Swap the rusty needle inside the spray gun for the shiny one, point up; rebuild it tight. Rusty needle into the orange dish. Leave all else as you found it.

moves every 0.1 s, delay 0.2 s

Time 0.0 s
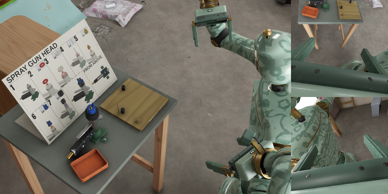C549 R560705484506540408403525505110e583749549 L552707374453565559578500562110e559726298

hold
L501499500 B501501500
B504505500
B508510500
B512515500
R500499499 B516519500
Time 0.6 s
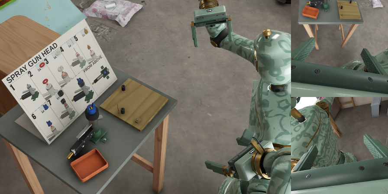C549 R559705484506539408403525505110e582749548 L551707373453565559578501562110e559725297

B519523500
B521526500
B523528500
B525530500
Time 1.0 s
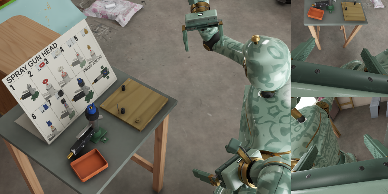C549 R549705477506540408403525505110e573749542 L542707366453565559578500562110e550725291

B526531500
L500500500 B526532500
B525531500
B524530500
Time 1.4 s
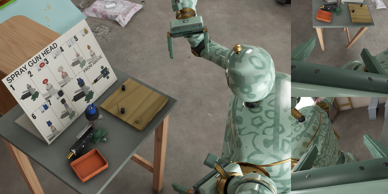C549 R535705467506540408403525505110e560749532 L527707356453565559578500562110e537725281

B522527500
B520524500
B517521500
B514517500
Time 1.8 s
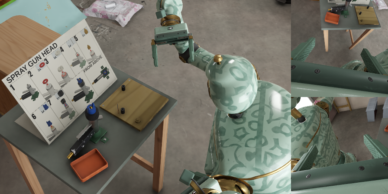C549 R522705457506540408403525505110e546749523 L514707347453565559578500562110e523725272

B510513501
B506508501
hold
hold
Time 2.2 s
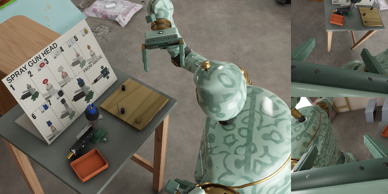C549 R515705452506540408403525504110e538749517 L507707341453565559578500562110e515725266

hold
hold
hold
R500499500500500499500
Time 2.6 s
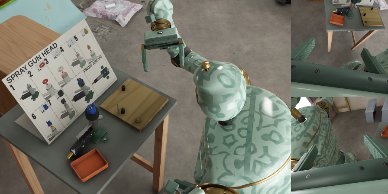C549 R515705452506540408403525504110e537749516 L507707341453565559578500562110e515725265

R499499498500500497500
R496499495501501492500
R492498491503502487500
R489498488504503482500
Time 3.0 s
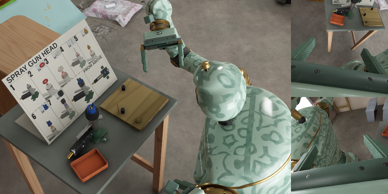C549 R514705451507540408404528505110e537749516 L507707341453565559578500562110e515725265

R487499484505504477500
R484500480508506472500e483483492
R481501476511508468500e482477492
R479502473514510465500e480475489
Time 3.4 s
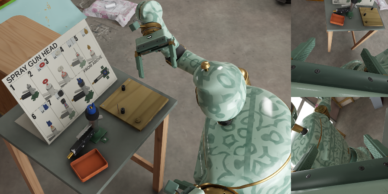C549 R509705445516543411418555512110e531745513 L507707341453565559578500562110e515725265

R478505471518514463500e479472486
R477509468522518462500e480468485
R476513468525522461500e482465483
R474517471528526462500e484463482
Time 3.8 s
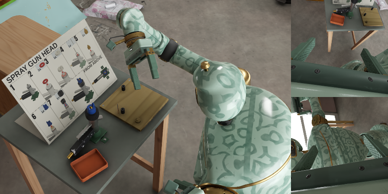C549 R500707433527553420461582541110e522734508 L507707341453565559578500562110e515725265

R473521475531531464500e487460481
R472523481534535467500e490460479
R471523488535539471500e493459478
R470523496534543475500e497459479
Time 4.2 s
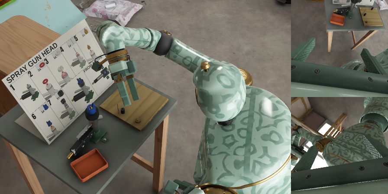C549 R488715421532570436528558577110e515718500 L507707341453565559578500562110e515725265

R469520506533546480500e500460479
R469515514532547485500e503462479
R470510521530548490500e506465480
R472504526527546495500e507469482
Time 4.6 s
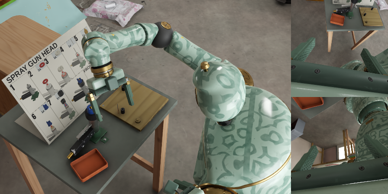C549 R475724421525588459585501553110e513700490 L507707341453565559578500562110e515725265

R474498530523543499500e508471483
R478493530519540501500e510473485
R482490528516535503500e509478486
R486488526513529504500e508482489
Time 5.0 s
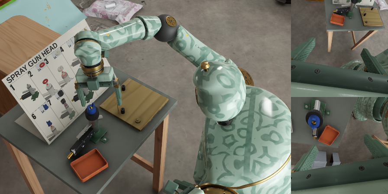C549 R463726432511598483598487485110e516687482 L507707341453565559578500562110e514725265

R489489521510522504500e506487491
R493491515507516503500e504491493
R497495508504509502500
hold
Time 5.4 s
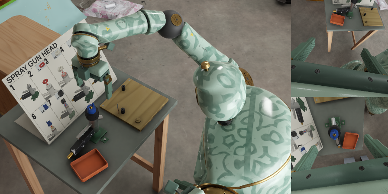C549 R457721442501600498584498446110e520679477 L507707341453565559578500562110e514725265

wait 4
R501499500
hold
R501499500
hold
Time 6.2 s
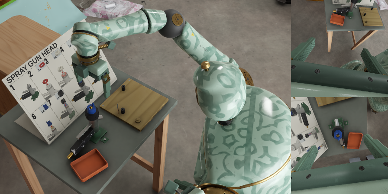C549 R456720444500600500581500442110e520678476 L507707341453565559578500562110e514725265

hold
R498508499500506500460
R494517497500512500460
R492526496500515500472
R492532496500516500500
R494535498500517500500
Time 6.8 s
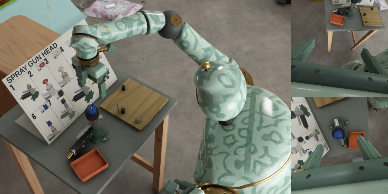C549 R455724443500600500576500435070e519679476 L507707341453565559578500562110e514725265

R497535499500517500500
R499535499500517500500
R500534499500516500500
R500527500500516500500
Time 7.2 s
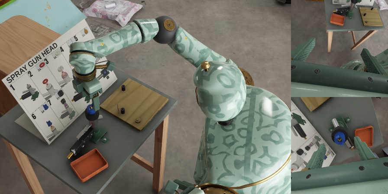C549 R452739442500600500557500418068e515686479 L507707341453565559578500562110e514725265

R500520500500514500500
R501513500500509500500
R501508500500505500500
R500503500
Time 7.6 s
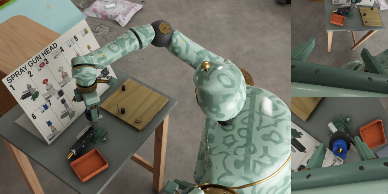C549 R452751442500600500537500407068e513692481 L507707341453565559578500562110e514725265

hold
hold
R501499500500500500463
hold
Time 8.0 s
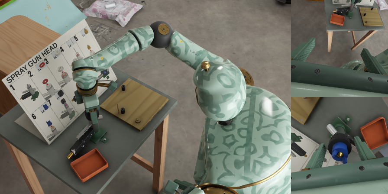C549 R452753442500600500533500405068e512694482 L507707341453565559578500562110e514725265

hold
hold
R501500500500488500500
R501499500500466500500
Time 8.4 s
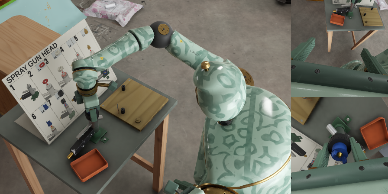C549 R452753442501600500533500405047e512694482 L507707341453565559578500562110e514725265

R501499500500451500500
R501499500500446501500
R501499500500446501500
R501499500500446500500
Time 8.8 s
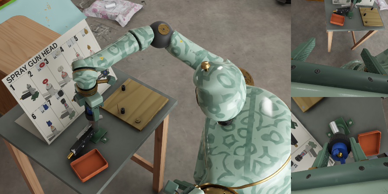C549 R452753442501600500569500427047e512693482 L507707341453565559578500562110e514725265

R501499500500446501500
R501499500500446501500
R501499500500446500500
R501499500499446500500
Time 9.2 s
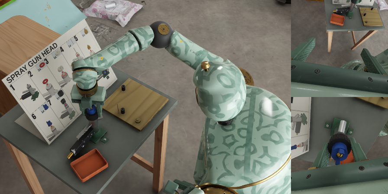C549 R452753442501600501600499500047e512693482 L507707341453565559578500562110e514725265

R501499500499446501500
R501499500499446500500
R501499500499446500500
R501499500499446500500
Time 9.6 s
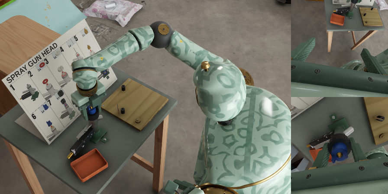C549 R452753442500600501568499573047e512693482 L507707341453565559578500562110e514725265

R501499500499446500500
R501499500499446500500
R501499500499446500500
R501499500499446500500
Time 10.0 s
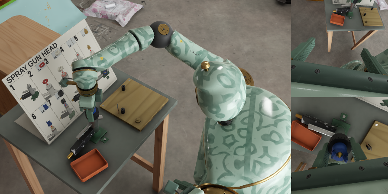C549 R452753442500600501494499600047e512693482 L507707341453565559578500562110e514725265

R501499500499446500500
R501499500499446500500
R501499500500446500500
R501499500500446500500
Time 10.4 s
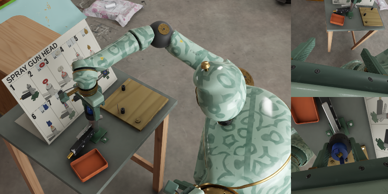C549 R452753442500600501423499564047e512693482 L507707341453565559578500562110e514725265

R501499501500446500500
R501499501500446500500
R501499501500446500500
R501499500500446500500
